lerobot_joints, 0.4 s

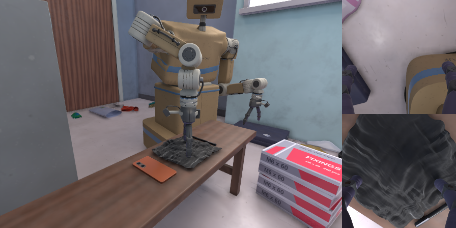R joints 122 39 -125 82 -61 10 -15, 511 -371 348, 0 0 -100, -85 53 0, 112, tips 0 -65 146, 0 64 147. L joints 16 -1 1 119 -2 -114 91, 341 280 272, -6 0 -100, 0 -100 0, 126, tips 0 75 146, 0 -74 147. Torso joints 24. Camera 980 -738 646, -81 51 -29, 53 85 1
{"right_j1.pos": 121.7, "right_j2.pos": 39.3, "right_j3.pos": -125.4, "right_j4.pos": 81.8, "right_j5.pos": -60.6, "right_j6.pos": 10.1, "right_j7.pos": -15.0, "right_grip.pos": 89, "right_thumb_x.pos": 0.0, "right_thumb_y.pos": -65.3, "right_thumb_z.pos": 146.4, "right_index_x.pos": 0.0, "right_index_y.pos": 63.6, "right_index_z.pos": 147.0, "left_j1.pos": 16.0, "left_j2.pos": -1.0, "left_j3.pos": 1.1, "left_j4.pos": 119.2, "left_j5.pos": -2.0, "left_j6.pos": -114.4, "left_j7.pos": 90.6, "left_grip.pos": 100, "left_thumb_x.pos": 0.0, "left_thumb_y.pos": 74.6, "left_thumb_z.pos": 146.0, "left_index_x.pos": 0.0, "left_index_y.pos": -74.1, "left_index_z.pos": 146.5, "t1.pos": 23.5}

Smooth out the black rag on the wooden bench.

{"right_j1.pos": 119.3, "right_j2.pos": 38.5, "right_j3.pos": -125.5, "right_j4.pos": 80.1, "right_j5.pos": -58.9, "right_j6.pos": 9.4, "right_j7.pos": -15.7, "right_grip.pos": 91, "right_thumb_x.pos": 0.0, "right_thumb_y.pos": -65.8, "right_thumb_z.pos": 146.1, "right_index_x.pos": 0.0, "right_index_y.pos": 65.1, "right_index_z.pos": 146.4, "left_j1.pos": 16.0, "left_j2.pos": -1.0, "left_j3.pos": 1.1, "left_j4.pos": 119.2, "left_j5.pos": -2.0, "left_j6.pos": -114.4, "left_j7.pos": 90.6, "left_grip.pos": 100, "left_thumb_x.pos": 0.0, "left_thumb_y.pos": 74.6, "left_thumb_z.pos": 146.0, "left_index_x.pos": 0.0, "left_index_y.pos": -74.1, "left_index_z.pos": 146.5, "t1.pos": 23.6}
